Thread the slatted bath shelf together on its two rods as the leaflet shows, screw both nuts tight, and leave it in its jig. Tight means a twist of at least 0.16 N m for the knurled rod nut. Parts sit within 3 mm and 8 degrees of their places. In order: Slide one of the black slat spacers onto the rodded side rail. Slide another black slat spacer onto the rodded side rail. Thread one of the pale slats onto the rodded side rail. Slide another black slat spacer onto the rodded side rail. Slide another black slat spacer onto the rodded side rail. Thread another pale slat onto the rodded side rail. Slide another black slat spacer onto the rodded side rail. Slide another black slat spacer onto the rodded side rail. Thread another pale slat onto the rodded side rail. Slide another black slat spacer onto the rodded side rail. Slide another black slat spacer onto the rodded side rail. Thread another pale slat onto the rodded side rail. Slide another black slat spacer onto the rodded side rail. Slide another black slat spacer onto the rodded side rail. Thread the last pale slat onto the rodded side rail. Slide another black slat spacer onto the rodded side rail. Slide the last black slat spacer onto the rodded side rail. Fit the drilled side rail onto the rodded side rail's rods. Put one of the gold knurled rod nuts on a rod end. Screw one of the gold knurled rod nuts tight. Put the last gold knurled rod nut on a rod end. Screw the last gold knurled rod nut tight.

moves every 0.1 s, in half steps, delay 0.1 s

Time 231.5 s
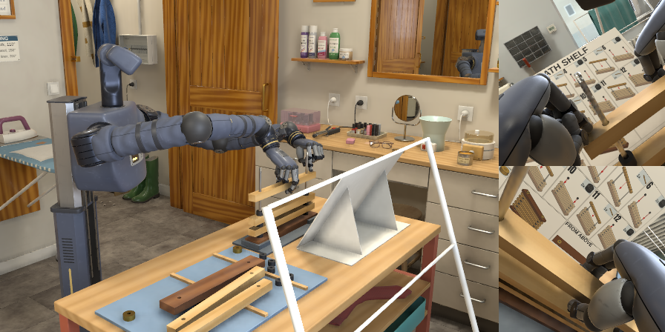C515 R529631669493599492577500437016t515532624i524565626m506562624r490540560l479541554e461572627 L554622697516580443453557567000t521456580i517453624m506456574r490460566l478461560e472617782

hold
Rm500499500
L499500502
R500502500 L499504502
R500508500 L500510500
R499514502 L498514499
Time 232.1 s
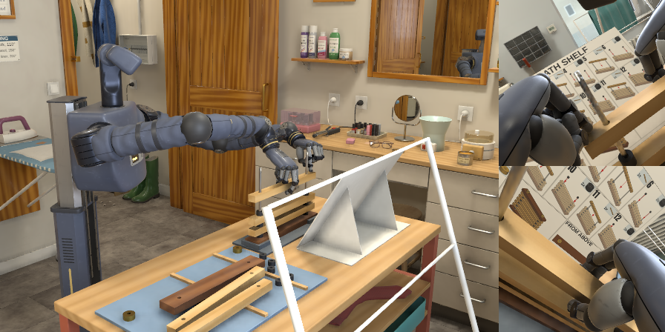C515 R529632669493599492577500437016t515532624i524565626m506562625r490540560l479541554e461573627 L554622698516580443453557567000t521456580i517453624m506456574r490460566l478461560e471617782

R499516502 L498516499
R498514499 L500516500
R498510499 L500512500
R500506500
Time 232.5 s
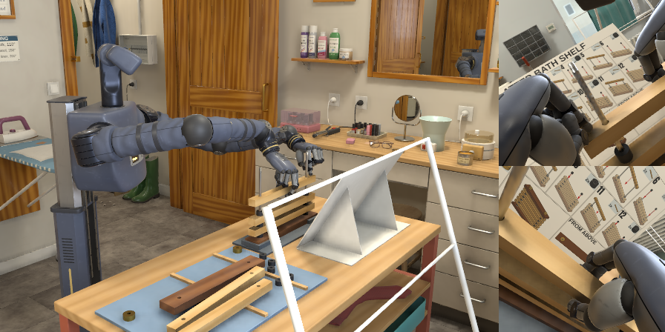C515 R529635669493599492577500436016t515532624i524565626m506562625r490540560l479541554e462574627 L554626698516580443453557567000t521456580i517453624m506456574r490460566l478461560e471619782

hold
hold
hold
R498502499 L500504500
R498508499 L500510500
